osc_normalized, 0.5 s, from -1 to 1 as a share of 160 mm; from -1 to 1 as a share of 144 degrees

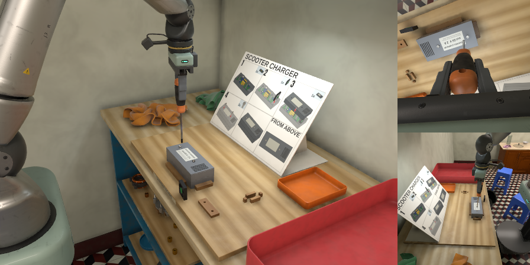R 506 205 1047, 0 0 -100, 23 97 0, 32. Camera 119 -633 1391, 42 79 -45, 88 -47 1

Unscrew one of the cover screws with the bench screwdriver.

[0.004, -0.373, 0.011, 0.001, 0.000, -0.318, 0.60]
